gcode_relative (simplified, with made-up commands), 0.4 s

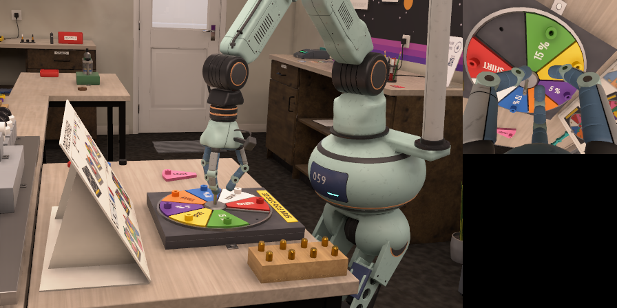R 499 103 107, 1 0 -100, 92 -40 1, 28, tips 0 -22 146, 19 11 146, -19 11 146. Base. Camera 1178 1100 500, -56 -79 -26, -82 57 5

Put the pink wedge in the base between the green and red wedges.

G91 G1 X-24.7 Y-110.4 Z9.5 A-0.1 B0.1 C-2.5 S28.3
